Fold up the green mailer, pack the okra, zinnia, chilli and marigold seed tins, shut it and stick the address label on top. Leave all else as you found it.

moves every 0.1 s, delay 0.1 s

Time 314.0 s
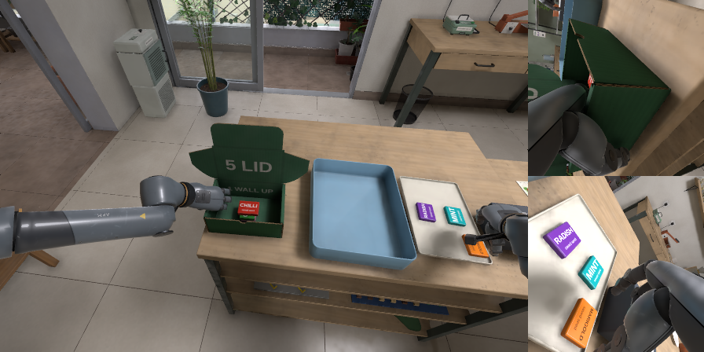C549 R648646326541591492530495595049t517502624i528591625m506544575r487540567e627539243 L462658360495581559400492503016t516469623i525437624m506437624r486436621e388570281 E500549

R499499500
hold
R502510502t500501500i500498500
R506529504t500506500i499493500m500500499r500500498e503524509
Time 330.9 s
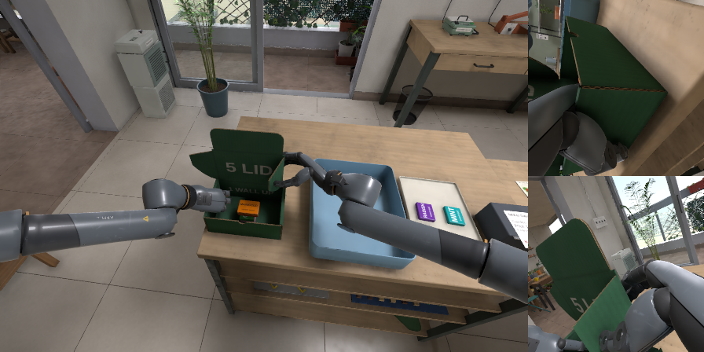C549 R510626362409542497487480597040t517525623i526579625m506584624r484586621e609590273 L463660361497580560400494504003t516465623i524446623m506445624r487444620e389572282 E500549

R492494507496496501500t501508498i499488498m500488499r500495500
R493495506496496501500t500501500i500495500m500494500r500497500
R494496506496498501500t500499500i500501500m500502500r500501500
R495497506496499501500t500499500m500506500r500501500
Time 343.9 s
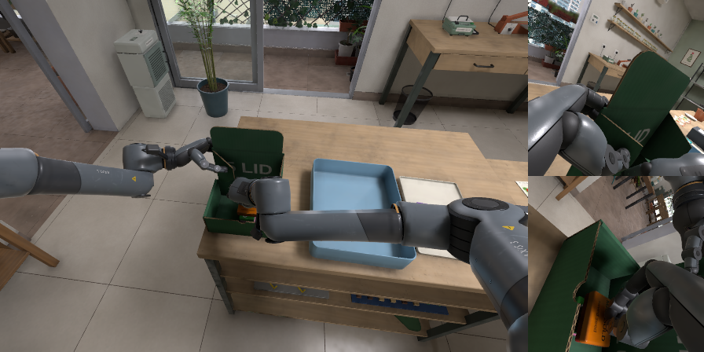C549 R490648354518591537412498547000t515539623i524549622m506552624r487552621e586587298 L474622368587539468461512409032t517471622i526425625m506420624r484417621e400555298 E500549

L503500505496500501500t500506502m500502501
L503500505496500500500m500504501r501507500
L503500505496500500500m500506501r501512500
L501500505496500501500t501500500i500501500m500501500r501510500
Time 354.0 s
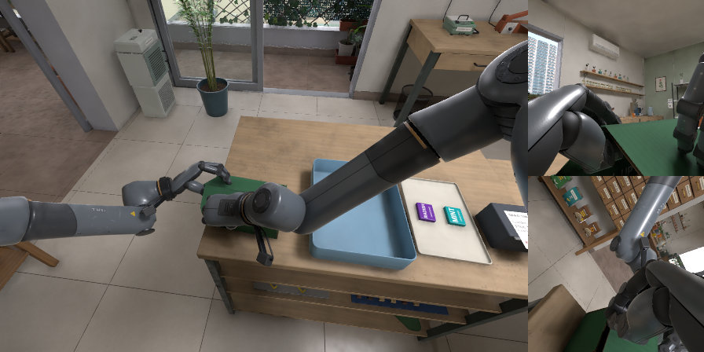C549 R477632329494590543401489510000t515545621i524551624m506550624r487551621e573535311 L473630355589545495463567435005t514461622i525440624m506439623r486438621e392568287 E500549

R503513518510502495500e484505504 Le501497503
R502507512506502497500e490503502
Re497501501
R501501502500500500500t505522489i499484493m500492496
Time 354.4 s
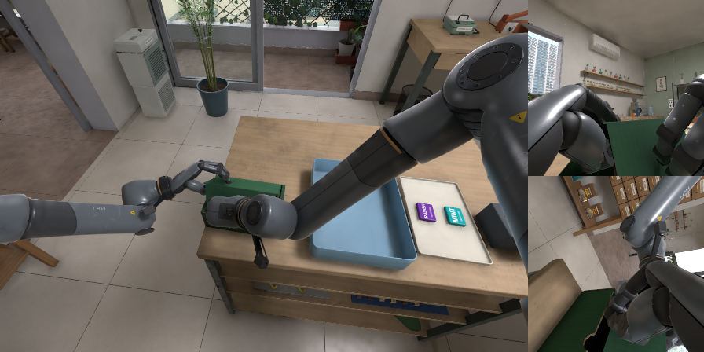C549 R478637335502583556401495511000t515545621i524551624m506550624r487549620e566536312 L473630355589544495463567435005t514461622i525440624m506439622r486440621e393567287 E500549

Rt503515493i499489495m500495498
Rt502507497i499493498m500498499
R500501502t501499499i500498499m500499500 L500500499501501500500
R500503502t501496500i500501500m500501500 L499503499505501499500
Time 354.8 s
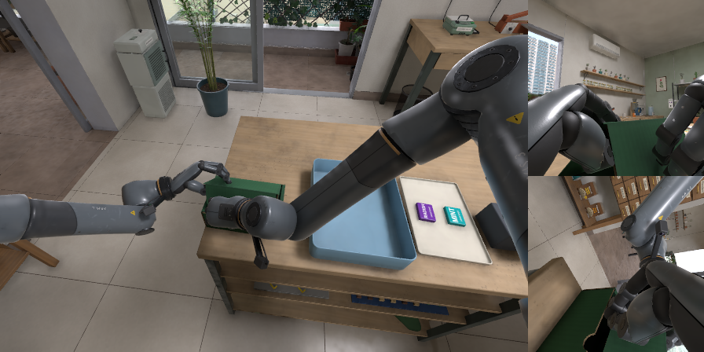C549 R478637336502582557401495511000t515544621i524551624m506551624r487549620e566537312 L473630355589544495463567435005t514461622i525440624m506439622r486440621e393567287 E500549

R500506502498501501500t500497500 L498505500509501499500
R500508502 L498507500511502499500
R499508502i500499500 L498508500512502498500
R499507500498500500500t501505499i500496499m500498500 L498509499512501498500
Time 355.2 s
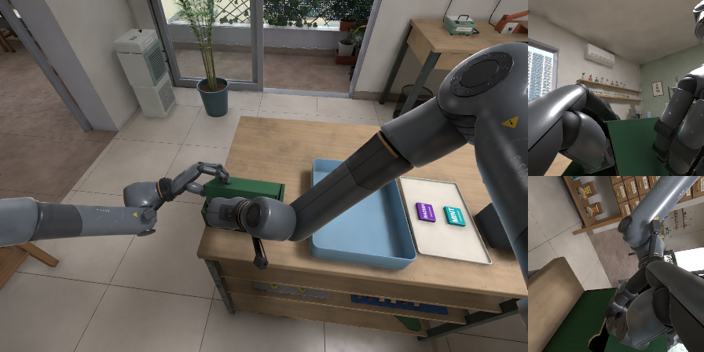C549 R478639336502583556401494512000t516540622i524552625m506551624r487550621e566539313 L473632355590544498463574444005t515461622i525439624m506439622r486441621e394571288 E500549

R499506498t502517493i499489496m500495498r500501500 L498510496512500499500i499518493r500502499
R499506497t504528486i499483492m500491496 L498510494512500499500
R499505498499500501500t503521490i499487494m500493496 L499509494511501499500
R500503499t502511495i499493497m500496498 L500506496506501499500
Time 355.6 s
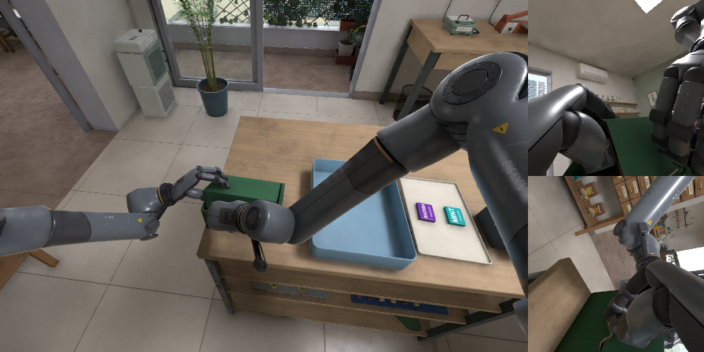C549 R477642335502584554401495512000t515544621i524550624m506551624r487551621e566542313 L472635354591541505465584458005t516460622i525438624m506439622r486441620e397576288 E500549

R500501499t502502499i500497499m500498499e497499500 L500503498502500500500
Rt501495501i500502501m500501500e495497500
Rt500496501
hold
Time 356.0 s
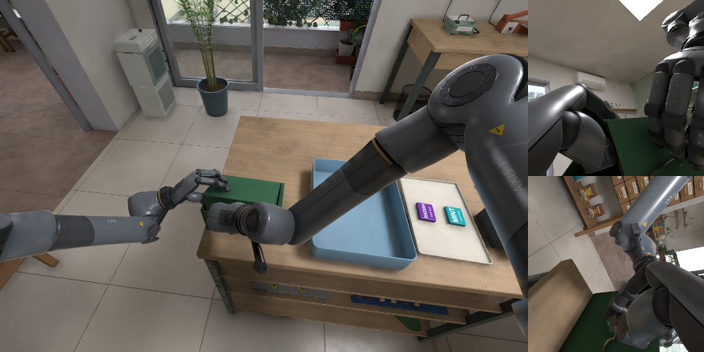C549 R477643335501584554401494512000t516541621i524552625m506551625r487551621e565542313 L472636354592539507466586463005t516460622i525438624m506439622r486441620e397578287 E500549

R500498499
R499489492500502500500t501510496i499493497m500496499 Li498519492r500502500
R498480487499503500500t503522490i499485493m500493497
R503476494493501504500t504527486i499483491m500491495
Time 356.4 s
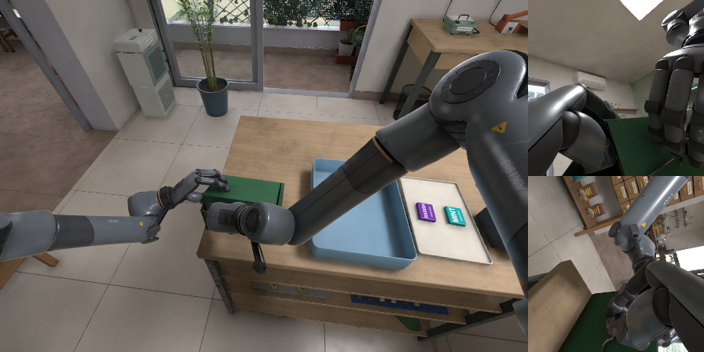C549 R477640332502585553401494513000t515542621i524551625m506551625r487552621e565538312 L472636354592540507466586463005t516460622i525438624m506439622r486441621e397578287 E500549

R510475506486499508500t503519491i499488494m500494496
R517476515483498510500t502510496i499494497m500496498
R519478517482497511500t501501499i500498499m500498499
R518480518482497511500t501494501i500502501m500500501
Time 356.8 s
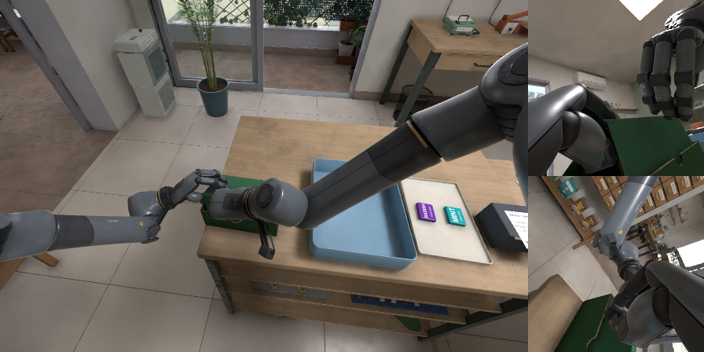C549 R480631334493592539402487514000t514545620i524550624m506552625r487552621e578535309 L472636354592540507466586463005t516460622i525438624m506439622r486441621e397578287 E500549

R518483520484497510500t500494501
R518496530490499507500t500496501i500501501
R517509537
R511515527t502511497i499493497m500496498
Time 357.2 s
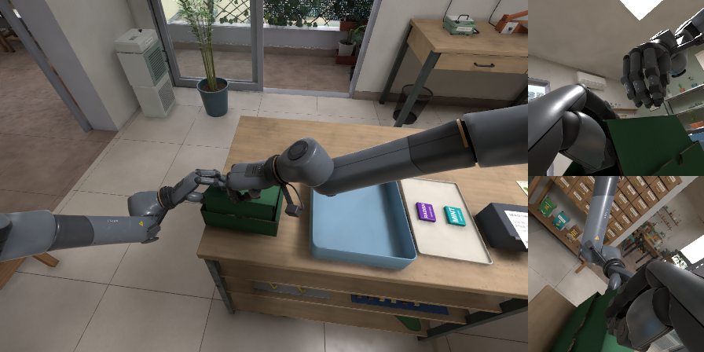C549 R488625345479596518404476515000t515539621i524553625m506552626r487552621e593545304 L472636354592540507465586463005t516460622i525438624m506439622r486441621e397578288 E500549

R504513512t504523490i499486493m500493495
R500507503t505528486i499483491m500491494
Rt503519491i499489494m500494496
R500501500t502509496i499494497m500496498
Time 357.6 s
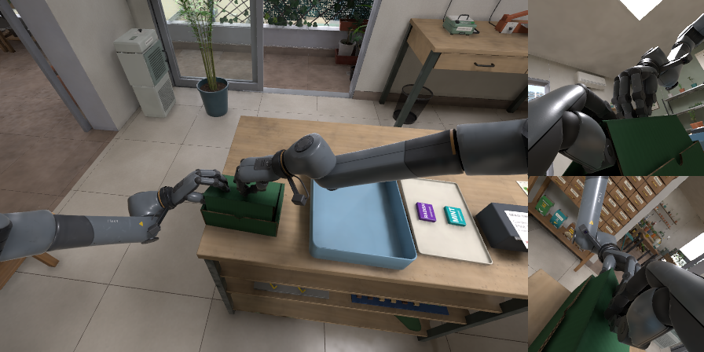C549 R490630350479596518404476515000t514545619i524550624m506551624r487552621e592548304 L472636354592540507465586463005t516460622i525439624m506439622r486441621e397578287 E500549

Rt501501500i500498500m500498500
Rt501494502i500502502m500500501
Ri500502501
Rt500496501
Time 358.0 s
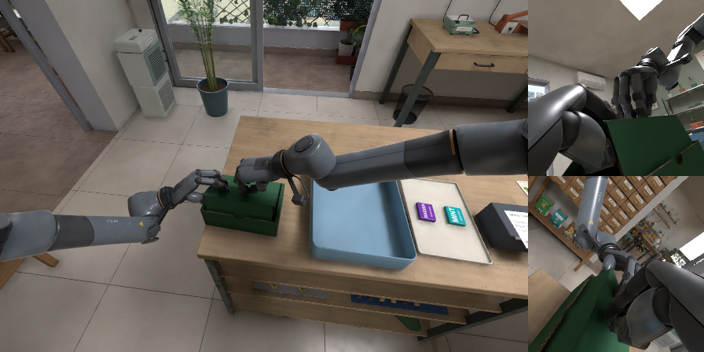C549 R490630350479596518404476515000t515541621i524552625m506552626r487552621e592548304 L472636354592540507465586463005t516460622i525439624m506439622r486441621e397578287 E500549

L501499500
Rt501510496i500495498m500496498
Rt503522489i499489494m500493495 L500499499
Rt504525488i499488493m500492495
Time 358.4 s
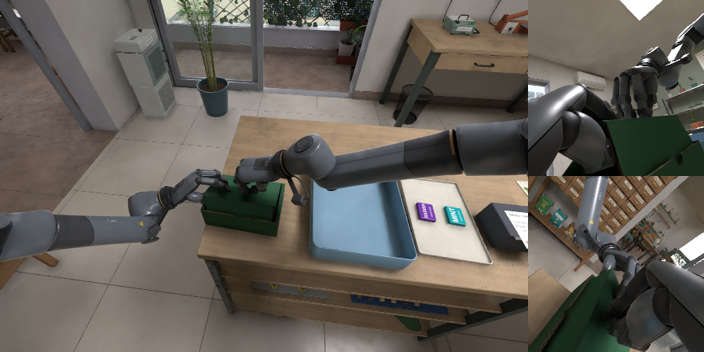C549 R490630350479596518404476515000t514541621i524548624m506551625r487552621e592548304 L472636354592540507465586463005t515460622i525439624m506439622r486441621e397578287 E500549

Rt503516493i500494496m500495497
Rt502507498i500499499m500497499 L499500500501501500500t504480491i499516493m500502499
Rt501497501i500503501m500499500 L498499501t503483493i499514495m500501500
Rt500494502i500504502m500500501 L498499502501502500500t501491497i499507498r500501500
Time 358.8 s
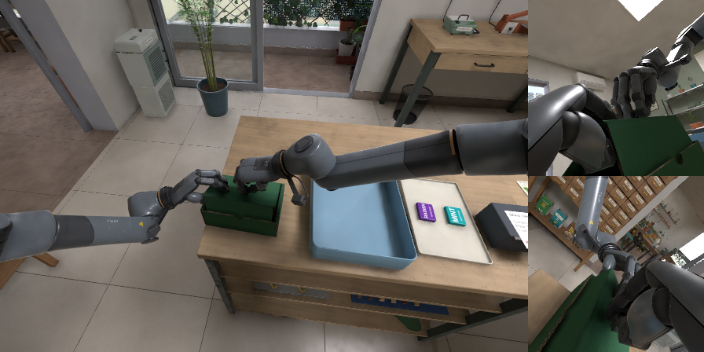C549 R490630350479596518404476515000t514544619i524550624m506552625r487552621e592548304 L472636353592539506465586463005t516461622i525439624m506439622r486441621e397578287 E500549

Rt500495501m500499500 L497499502501502500500t500499500i500500501m500501500r500499500
L497499502502502500500t500501500i500499500m500499500r500498500
Rt500503499i500497499m500498499 L497499502502502500500i500498500m500498500r500497500
Rt503517494i499489495m500495497 L489497500501502500500t500498499i500500499m500499500r500499500
